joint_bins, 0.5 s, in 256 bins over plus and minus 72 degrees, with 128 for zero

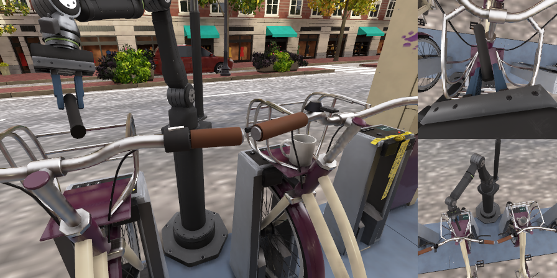R joints -5 23 76 13 63 114, 607 94 330, 29 23 -93, 89 -42 17, 26. Camera 871 581 431, -82 -41 -40, -44 90 -3

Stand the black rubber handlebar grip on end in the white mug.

105 110 146 127 106 108 50
